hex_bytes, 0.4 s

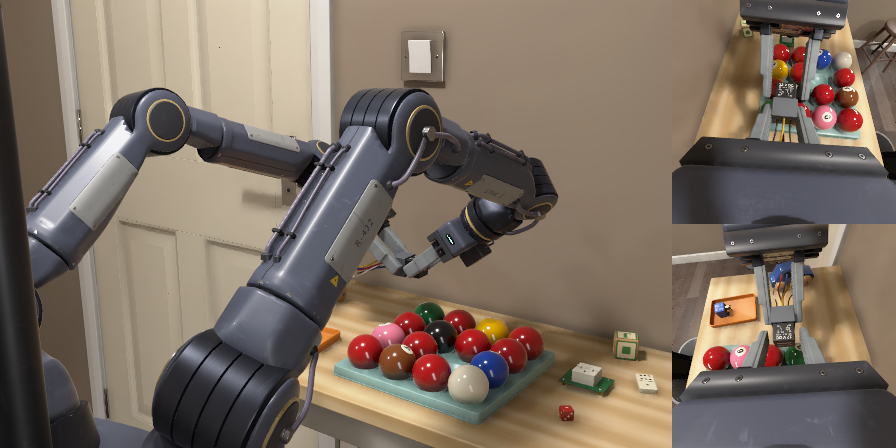R 130 365 1144, -61 64 46, 61 0 80, 42. L 99 367 1168, 62 63 -47, -61 0 -80, 31. Base. Camera 492, 0 25 97, 100 1 0

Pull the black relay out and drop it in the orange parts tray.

7E18027D7806802808FFF7E57FE7DF800800800FFF800800800
